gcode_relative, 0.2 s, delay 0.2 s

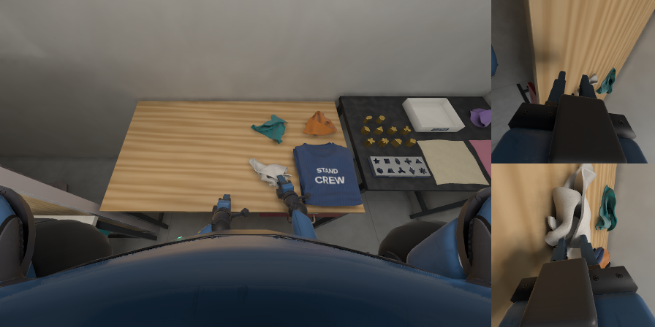R 454 -174 851, 82 17 -54, 53 11 84, 29. L 334 85 903, 67 -1 -74, 74 -2 67, 30. Base. Head 0 63. Camera 93 0 1743, 46 0 -89, 0 -100 0

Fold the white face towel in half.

T1 G91 G1 X0.1 Y0.2 Z-0.5 A0.0 B0.0 C0.0 S17.6
